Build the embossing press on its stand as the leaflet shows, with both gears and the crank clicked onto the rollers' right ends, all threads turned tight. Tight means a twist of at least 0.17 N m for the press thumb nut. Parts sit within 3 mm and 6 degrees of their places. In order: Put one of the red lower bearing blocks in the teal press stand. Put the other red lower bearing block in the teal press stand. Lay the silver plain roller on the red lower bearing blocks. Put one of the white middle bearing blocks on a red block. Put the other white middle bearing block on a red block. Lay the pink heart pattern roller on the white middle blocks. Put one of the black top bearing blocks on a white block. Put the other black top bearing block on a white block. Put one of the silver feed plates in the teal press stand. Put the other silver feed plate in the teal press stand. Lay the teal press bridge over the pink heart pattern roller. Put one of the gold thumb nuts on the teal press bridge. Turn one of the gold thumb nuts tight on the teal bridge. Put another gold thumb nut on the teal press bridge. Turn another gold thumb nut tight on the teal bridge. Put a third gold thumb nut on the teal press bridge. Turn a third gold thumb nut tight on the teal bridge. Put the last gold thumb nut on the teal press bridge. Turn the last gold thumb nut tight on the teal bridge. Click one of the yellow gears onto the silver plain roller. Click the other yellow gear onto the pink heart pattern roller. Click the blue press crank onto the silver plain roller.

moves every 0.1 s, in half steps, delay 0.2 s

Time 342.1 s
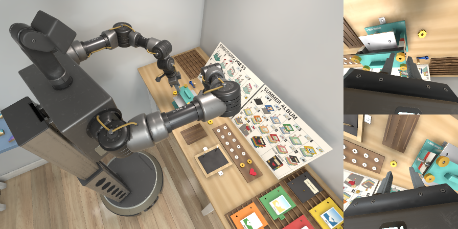C557 R545721398500600500412501547046e545624344 L506720441524597501494500600034e436642468

L497500500498500537500e561452418
L496500498499494528500e550462424
L498496501499464516500e531470449
Re500498500 L497496500499434506500e513482477
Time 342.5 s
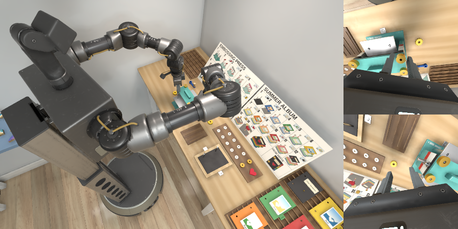C557 R546721398500600500412500547046e545624344 L506721441503600500493500600034e447634452

L497504502501416502500e502496496
L500502503500418500481
L500500500500446500500
hold
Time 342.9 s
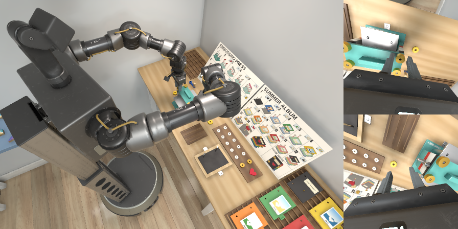C557 R545721398500600499412501547046e545625344 L506721441500600500445500584034e449632450

hold
hold
hold
hold
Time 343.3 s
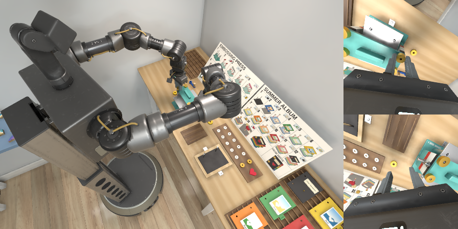C557 R546721398500600500412500547046e545625344 L506720441500600500437500578024e449633450

L497502500
L497506500
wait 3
L497506500498548501500
L497506500498596501500
